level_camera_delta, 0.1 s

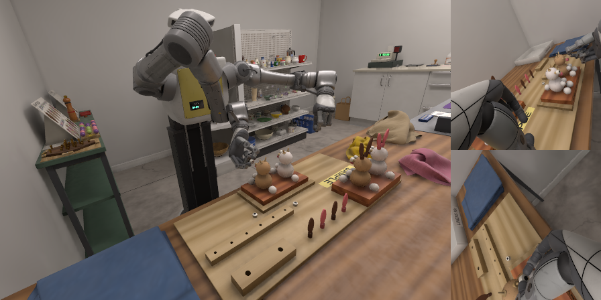R 60 319 627, 51 25 -82, -61 78 -15, 2, tips 17 37 122, 19 64 124, 7 47 75, -11 44 67. L 338 296 811, -21 97 -15, 18 18 97, 9, tips 17 -33 122, 18 -69 124, 7 -47 80, -11 -43 71. Base. Camera 441, -4 39 92, 100 9 0

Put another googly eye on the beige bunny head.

R503501495499500500498t500502500i500498499m500500500r500500500 L500500500500500500499t499500500i500500500m500500500r500500499 B500500500
